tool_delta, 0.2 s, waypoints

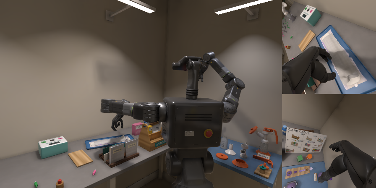R 513 35 1354, 0 100 0, -13 0 99, 96, tips 15 -12 123, 21 106 124, 4 106 125, -13 107 122, -28 104 102. L -181 471 1286, 24 96 12, 88 -27 40, 45, tips 15 -17 125, 24 -77 126, 6 -77 126, -10 -41 65, -21 -39 59. Base. Camera 597, 0 13 99, 100 -3 0

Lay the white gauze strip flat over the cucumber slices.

R500500500t500500500 L492488464500500500499t500500500i500500500m501500500r500501501l500500500 B500500500
